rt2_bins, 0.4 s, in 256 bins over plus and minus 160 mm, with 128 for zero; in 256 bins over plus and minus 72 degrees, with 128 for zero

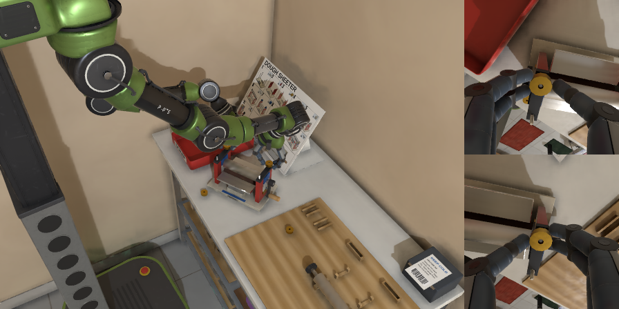R 606 -155 152, 0 -1 -100, 66 -75 1, 24, tips 0 -23 145, 12 17 146, -12 20 147. L 532 5 153, -1 1 -100, 52 -85 -1, 24, tips 0 22 145, 12 -19 146, -12 -21 147. Base. Camera -94 -996 1223, 39 61 -69, 84 -55 0

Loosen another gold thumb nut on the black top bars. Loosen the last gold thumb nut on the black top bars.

0 129 128 128 128 128 44 180 128 126 128 128 131 128 128 130 128 128 128 128 128 128 45 179 128 130 129 128 125 129 128 126 128 128 128 128
